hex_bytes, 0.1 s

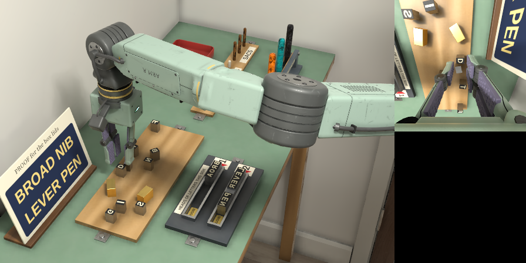R -145 820 970, 0 100 0, -92 0 38, 23. Base. Camera 1685, 1 62 79, 100 -1 0

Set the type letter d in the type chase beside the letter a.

7FD7FE81E800800800CDE800800800
